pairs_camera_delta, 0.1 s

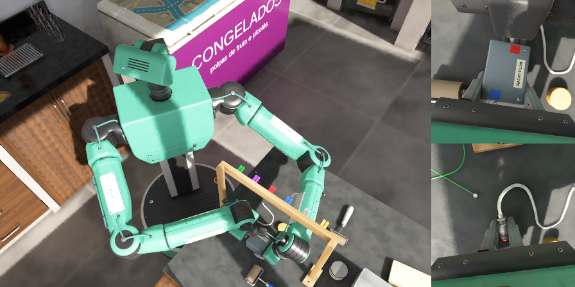R 117 334 1263, 15 50 85, 63 -71 31, 17. L 176 382 1229, -34 27 90, 65 -63 43, 60. Base. Camera 2047, -6 -60 -80

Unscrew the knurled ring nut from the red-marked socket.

R: position x=-1 y=-1 z=+0 rotation rx=-5.8 ry=-3.8 rz=+3.2 grip=-17 | L: position x=+1 y=+1 z=+1 rotation rx=-0.4 ry=+0.1 rz=-0.5 grip=-10 | base forward=+0 left=+0 turn_left=+0.0
